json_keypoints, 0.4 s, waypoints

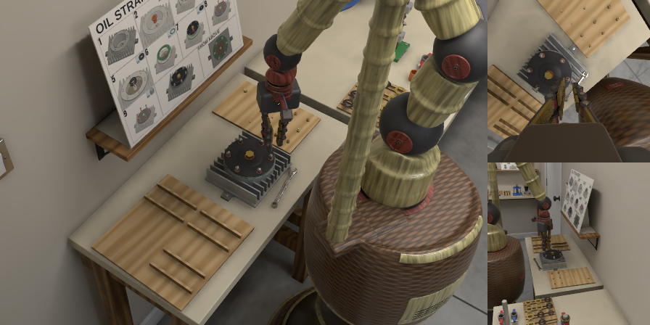R 298 153 134, 0 0 -100, -27 -96 0, 17. Camera -601 755 1329, 56 -32 -77, -47 -88 3
{"arm": {"points": [297.6, 152.9, 254.3, 303.1, 171.1, 134.3, 293.1, 135.4, 134.2]}}

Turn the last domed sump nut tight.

{"arm": {"points": [298.3, 154.0, 292.3, 308.6, 192.9, 172.3, 287.0, 115.3, 172.3]}}
